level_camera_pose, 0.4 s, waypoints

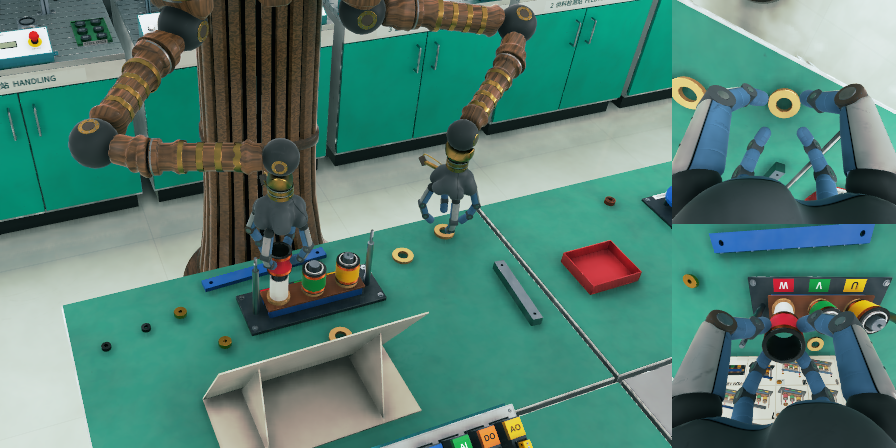R -62 1281 1368, 0 100 0, 92 0 -38, 55, tips 0 -38 178, 38 0 179, 0 37 178, -37 0 178. L 394 1422 1693, 0 100 -1, -5 1 100, 68, tips 0 44 179, 44 0 179, 0 -44 179, -44 0 179. Base. Camera 1478, 4 65 76, 100 -6 0
R484820592500600500592500462055t500500500i500500500m500500500r500500500 L599855673500600499495501600068t500500500i500500500m500500500r500500500 B500500500

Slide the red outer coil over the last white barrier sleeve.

R484825592500600500593500463041t500510496i487497495m500487494r512500495 L599855673500600500496500600068t500499499 B501501500
